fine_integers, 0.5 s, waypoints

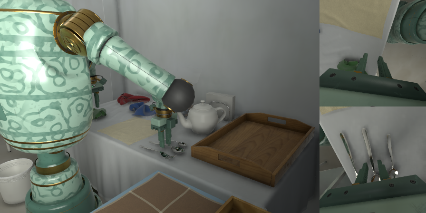R 364 -248 23, -1 0 -100, 100 1 -1, 28. L 313 181 113, 1 0 -100, -100 0 -1, 30. Base. Camera -334 -904 495, 68 66 -31, 68 -73 -5
36384,-24804,2260,-22046,-22261,24,2799,31278,18084,11340,-22179,22187,-69,2999,0,0,0

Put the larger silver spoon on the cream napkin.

36328,-24816,1350,-22015,-22364,-30,2499,31271,18092,11316,-22178,22188,-66,2999,23,-4,6
